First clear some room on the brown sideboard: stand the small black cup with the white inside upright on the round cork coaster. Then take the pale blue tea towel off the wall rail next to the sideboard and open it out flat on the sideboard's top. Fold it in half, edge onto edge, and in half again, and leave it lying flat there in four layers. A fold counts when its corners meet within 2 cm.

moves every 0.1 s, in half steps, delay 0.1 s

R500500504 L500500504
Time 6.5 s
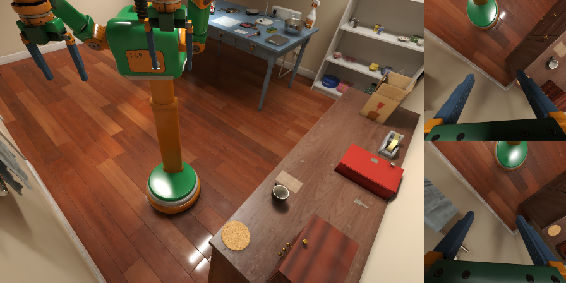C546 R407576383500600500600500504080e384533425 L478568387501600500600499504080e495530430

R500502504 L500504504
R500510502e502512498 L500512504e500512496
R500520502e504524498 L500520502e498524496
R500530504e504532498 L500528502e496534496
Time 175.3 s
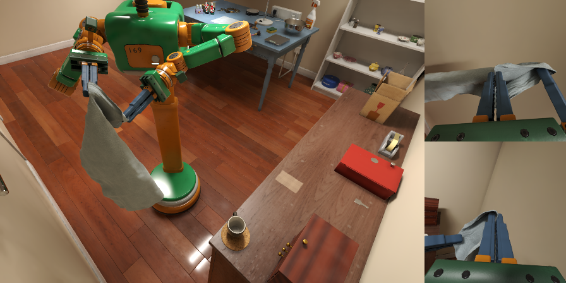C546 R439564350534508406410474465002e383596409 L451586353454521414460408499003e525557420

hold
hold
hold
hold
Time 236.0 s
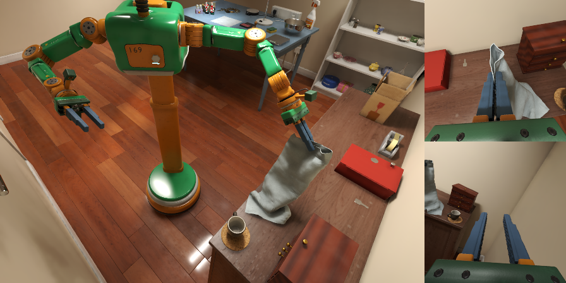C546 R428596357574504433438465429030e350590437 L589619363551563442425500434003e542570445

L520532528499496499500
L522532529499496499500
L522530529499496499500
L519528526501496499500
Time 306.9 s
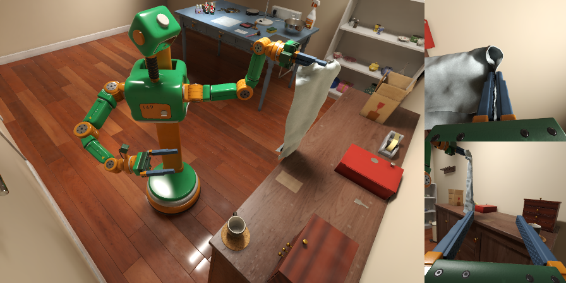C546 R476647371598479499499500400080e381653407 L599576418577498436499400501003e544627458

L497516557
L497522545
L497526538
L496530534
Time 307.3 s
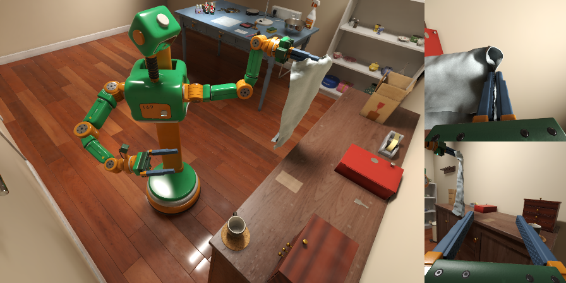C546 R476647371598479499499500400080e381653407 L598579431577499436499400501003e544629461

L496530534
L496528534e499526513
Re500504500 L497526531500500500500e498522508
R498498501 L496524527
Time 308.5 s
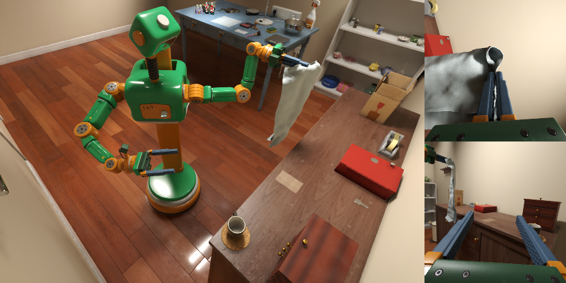C546 R477647371598479499499500400080e381653407 L598590443577499437499400500003e543639468

hold
hold
hold
hold
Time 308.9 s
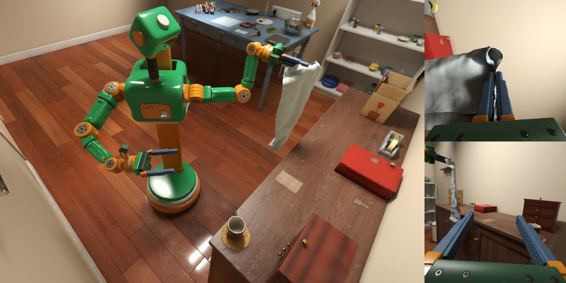C546 R477647371598479499499500400080e381653407 L598590443577499437499400500003e543639468

hold
hold
hold
hold
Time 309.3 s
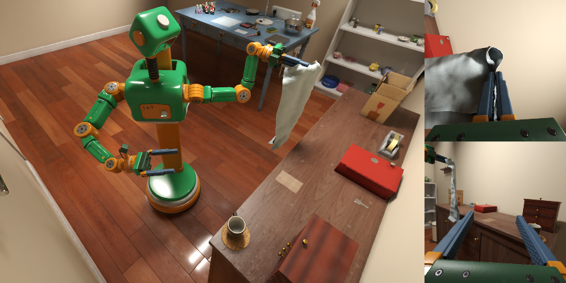C546 R477647371598479499499500400080e381653407 L598590443577499437499400500003e543639468

hold
hold
hold
hold
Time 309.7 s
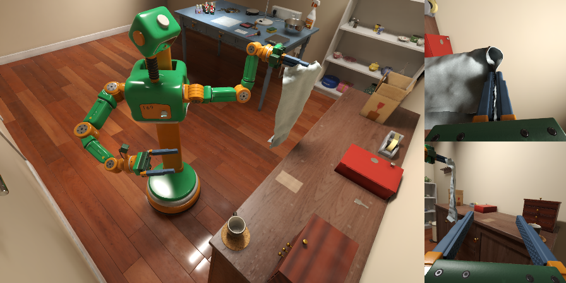C546 R477647371598479499499500400080e381653407 L598590443577499437499400500003e543639468

hold
hold
hold
hold
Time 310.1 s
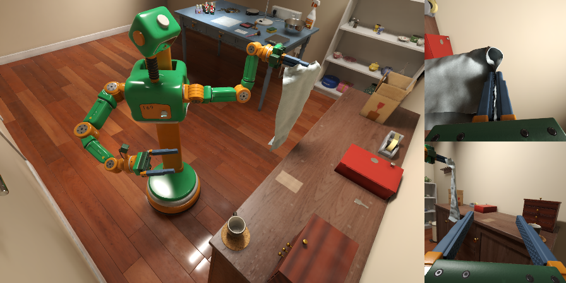C546 R477647371598479499499500400080e381653407 L598590443577499437499400500003e543639468

hold
hold
hold
hold
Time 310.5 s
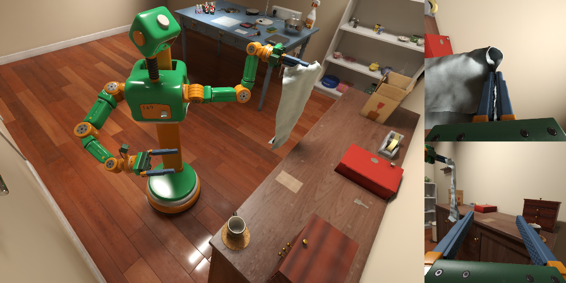C546 R477647371598479499499500400080e381653407 L598590443577499437499400500003e543639468

hold
hold
hold
hold
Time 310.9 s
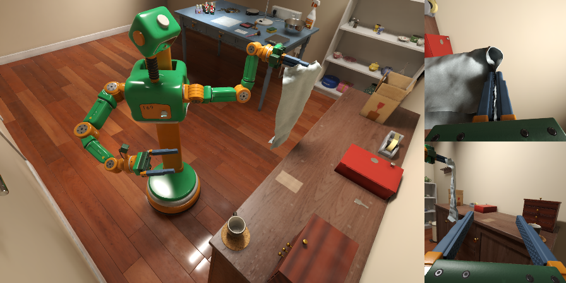C546 R477647371598479499499500400080e381653407 L598590443577499437499400500003e543639468

hold
hold
hold
hold
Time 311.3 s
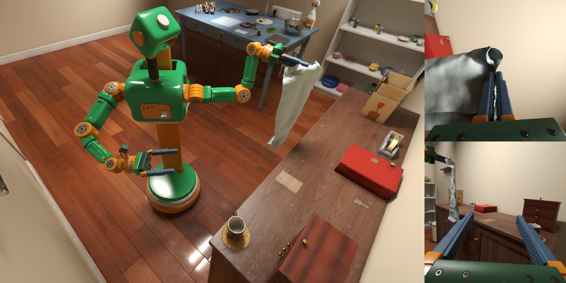C546 R477647371598479499499500400080e381653407 L598590443577499437499400500003e543639468

hold
hold
hold
hold
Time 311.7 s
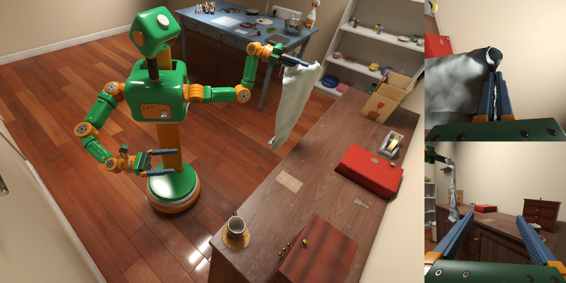C546 R477647371598479499499500400080e381653407 L598590443577499437499400500003e543639468

L501498497
L507500488
L513500477
L518500466497500499500
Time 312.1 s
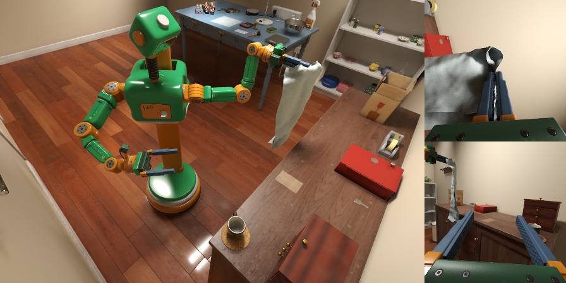C546 R477647371598479499499500400080e381653407 L599590441577499437499400500003e543639468

L524500460
L526502456
L525502455499500498500
L525500457496500498500
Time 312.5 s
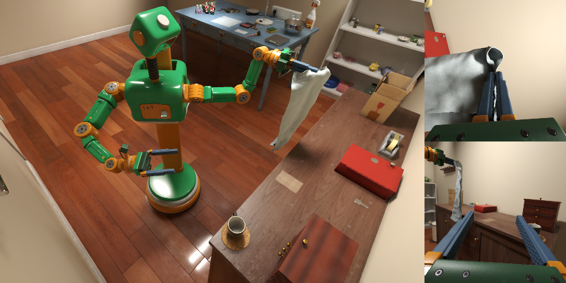C546 R477647371598479499499500400080e381653407 L605591432577499437499400501003e543640468

L525500457
L523500456496502498500
L518500455496506498500
L513502455497510499500
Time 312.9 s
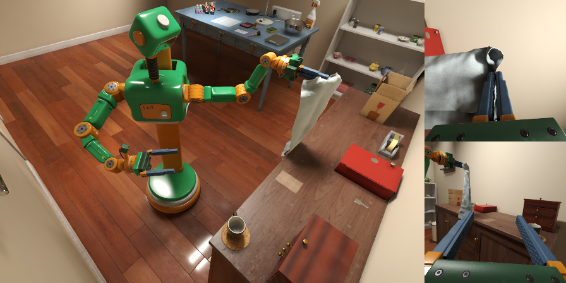C546 R477647371598479499499500400080e381653407 L611591421577497436498400503003e544639467

L510502453497516499500
L505504453497518499500
L503504455497518499500
L499504455497518499500
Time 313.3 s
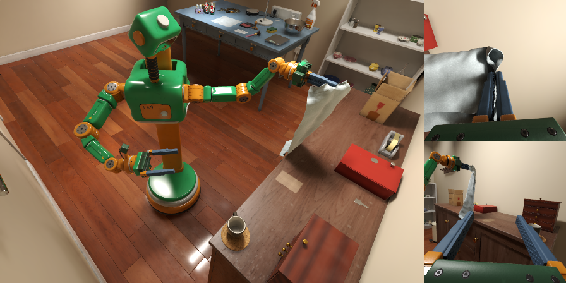C546 R477647371598479499499500400080e381653407 L614592410570496428499400505003e544636465

L493504457496518501500
L487504458497518499500
L481504460499518498500
L477504462499520498500
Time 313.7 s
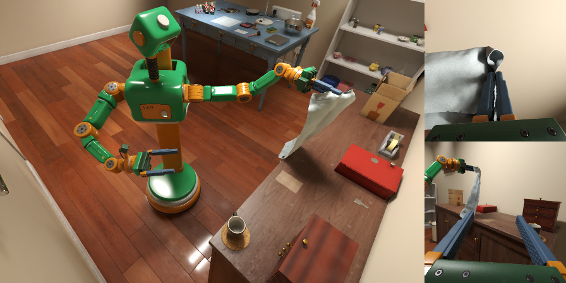C546 R477647371598479499499500400080e381653407 L613594400559494420499400507003e544634462

L477506462500520500500
L476506461500518500500
L476504461500518500500
L477504462500518500500
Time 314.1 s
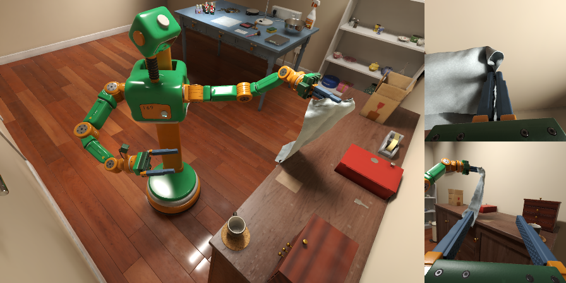C546 R477647371598479499499500400080e381653407 L609595390547493412500400507003e544631459

L478506464500516500500
L480504470500514500500
L484502479500510500500
L488502489500506500500
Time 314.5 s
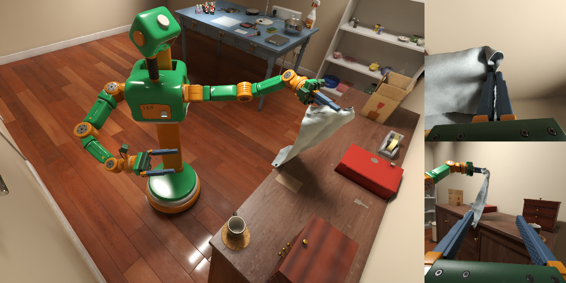C546 R477647371598479499499500400080e381653407 L605596382535493407501400507003e543628454

L492500496500504500500
hold
hold
hold
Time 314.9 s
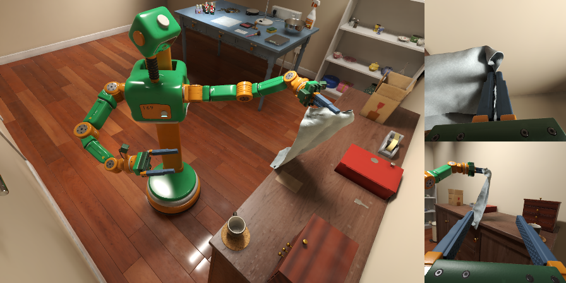C546 R477647371598479499499500400080e381653407 L604597380532494405501400507003e543626453

hold
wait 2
L498500501500494500500
L500502500500490500500
L502504499500482500500
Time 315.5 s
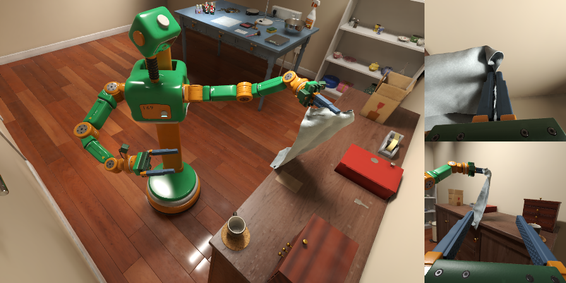C546 R477647371598479499499500400080e381653407 L604597380535494407501400507003e543627453

L504506495500474500500
L504506492500470500500
L503508491500470500500
L503508491498468501500
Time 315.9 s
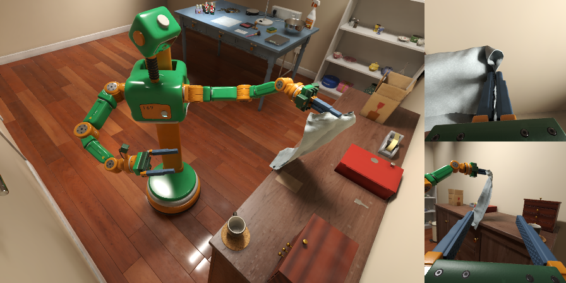C546 R477647371598479499499500400080e381653407 L606599378554495416500400506003e544632457

L504508492498468501500
L506512491500472500500
L509516489500478500500
L510520486500484500500
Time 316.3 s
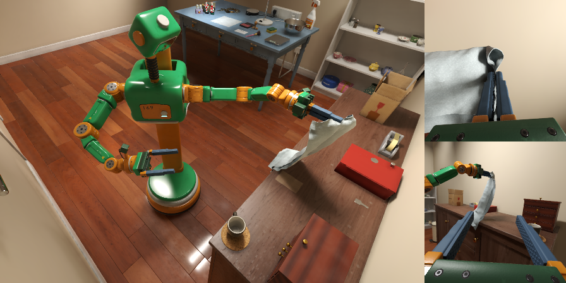C546 R477647371598479499499500400080e381653407 L608602375571494430498400506003e544632456

L509524484500488500500
L509528484498490501500
L508528483498492501500
L508528483500492500500
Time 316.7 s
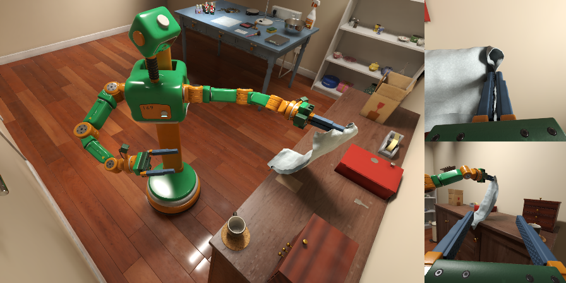C546 R477647371598480499499500400080e381653407 L611608371577494437498400507003e544632452

L507528481500492500500
L508528483500492500500
L507526486500492500500
L504526488
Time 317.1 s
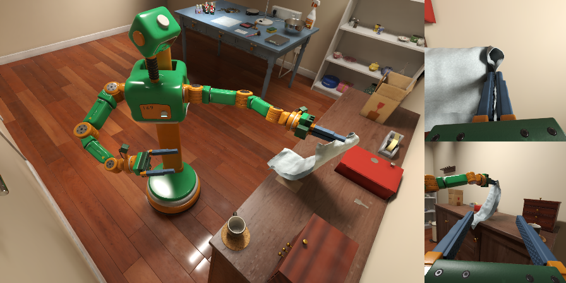C546 R477647371598480499499500400080e381653407 L613614366581493442497400507003e543632447

L503526491501496502500
L503524491
L503524491500498500500
L502522492500498500500
